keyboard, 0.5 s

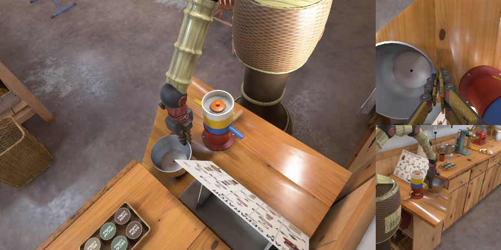R -107 844 483, 0 100 -1, 67 1 74, 3. Base. Camera 921, -9 83 55, 99 11 0

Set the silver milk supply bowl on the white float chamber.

> d1 r47 w1 x3
